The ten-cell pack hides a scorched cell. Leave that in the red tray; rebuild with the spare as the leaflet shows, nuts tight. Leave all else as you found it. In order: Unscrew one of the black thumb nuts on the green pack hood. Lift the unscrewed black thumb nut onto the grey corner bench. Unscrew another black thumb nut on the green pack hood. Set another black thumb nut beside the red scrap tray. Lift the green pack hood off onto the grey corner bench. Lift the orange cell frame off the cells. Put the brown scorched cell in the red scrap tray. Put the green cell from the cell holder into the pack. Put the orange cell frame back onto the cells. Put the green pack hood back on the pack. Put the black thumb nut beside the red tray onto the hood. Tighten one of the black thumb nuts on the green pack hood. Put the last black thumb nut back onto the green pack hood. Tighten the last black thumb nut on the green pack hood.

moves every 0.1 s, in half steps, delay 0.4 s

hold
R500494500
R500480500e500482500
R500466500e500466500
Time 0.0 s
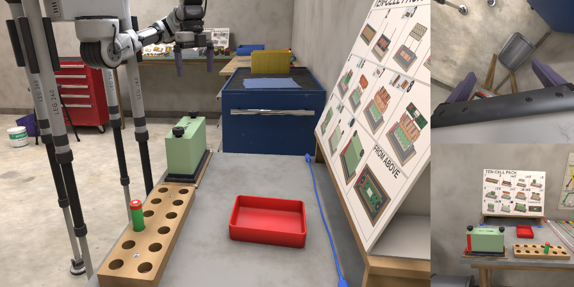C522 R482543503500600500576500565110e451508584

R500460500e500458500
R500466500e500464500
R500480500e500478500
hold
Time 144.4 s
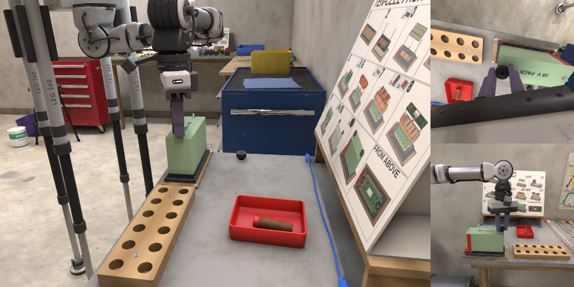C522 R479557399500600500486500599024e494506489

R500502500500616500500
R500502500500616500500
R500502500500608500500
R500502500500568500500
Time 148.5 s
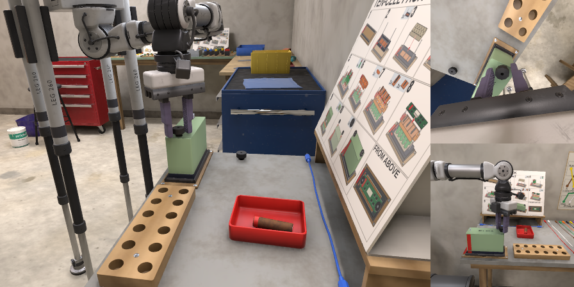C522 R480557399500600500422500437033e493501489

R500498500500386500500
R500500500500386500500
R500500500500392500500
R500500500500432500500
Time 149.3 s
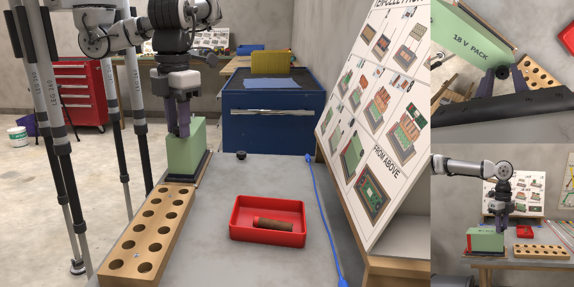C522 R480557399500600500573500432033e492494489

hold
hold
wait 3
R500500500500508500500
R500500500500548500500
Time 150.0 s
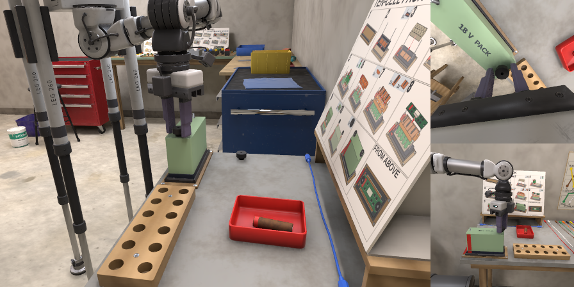C522 R480557399500600500580500440033e492494489

R500500500500592500500e506524499
R500500500500612500500
R500500500500616500500
R500500500500616500500
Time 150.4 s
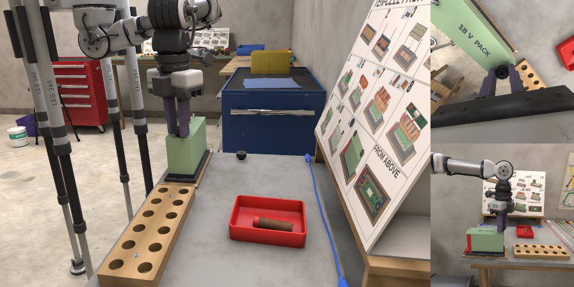C522 R479557399500600500579500439024e492494489

R500500500500616500500
R500500500500616500500
R500500500500616500500
R500500500500616500500
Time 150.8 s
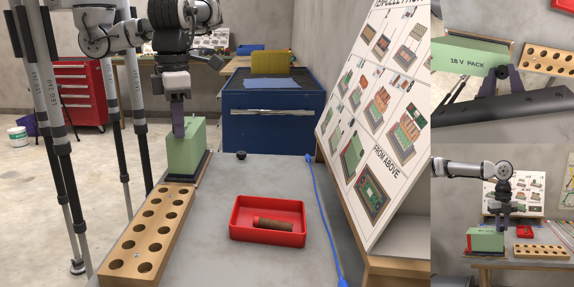C522 R479557399500600500514500401024e493498489

R500500500500616500500
R500500500500614500500
R500500500500614500500
R500500500500616500500e501514498
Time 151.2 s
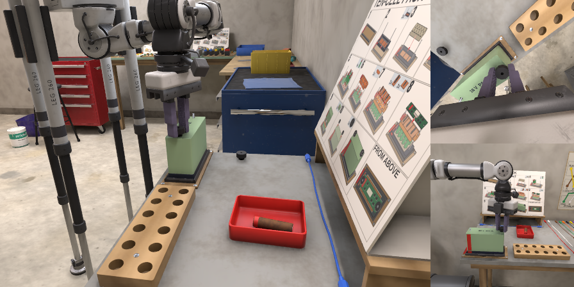C522 R479557399500600500433500425024e493501489

R500500500500616500500
R500500500500616500500
R500500500500616500500
R500500500500616500500
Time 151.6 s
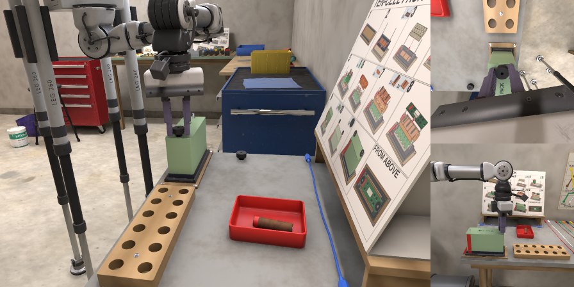C522 R480557399500600500400500502024e493503489

R500500500500616500500
R500500500500616500500
R500500500500616500500
R500500500500616500500
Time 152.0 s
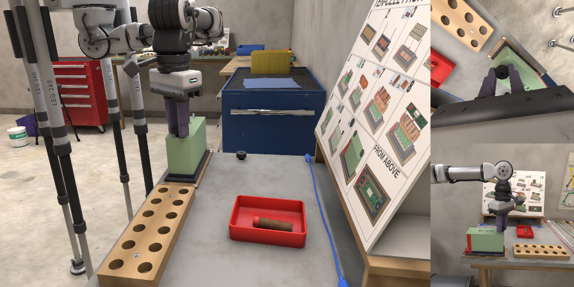C522 R480557399500600500437500578024e494506489

R500500500498616499500e502514501
R500500500498616499500
R500500500500616500500
R500500500500616500500
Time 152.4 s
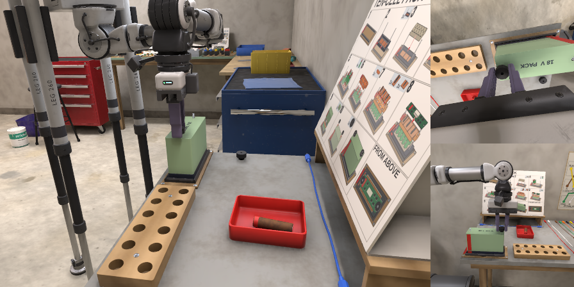C522 R480557399500600500519500598024e494507488

R500498500500608500500
R500498500500568500500
hold
hold
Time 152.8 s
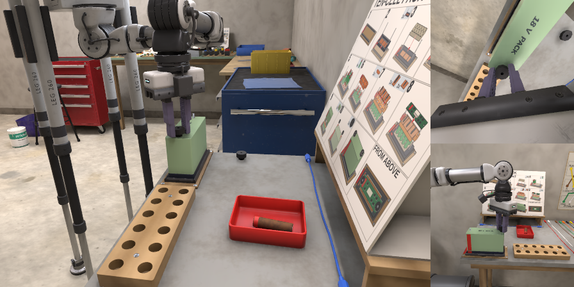C522 R480557399500600500587500549024e494509488

hold
hold
hold
hold
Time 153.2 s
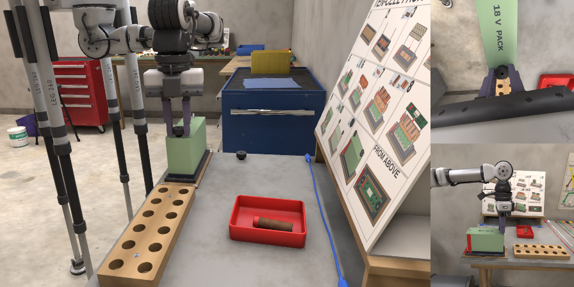C522 R480557399500600500600500499024e494510488

R502496501
hold
hold
R500498500501500498510
R500498500501500498509
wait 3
R500500500
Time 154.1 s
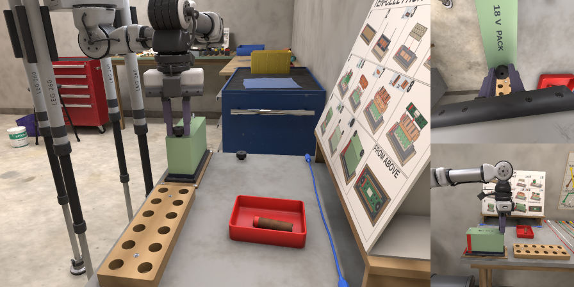C522 R480557399500600500600500499024e494510488

R500500500500476500500
R500500500500432500500
R500500500500400500500
R500500500500390500500e500500503
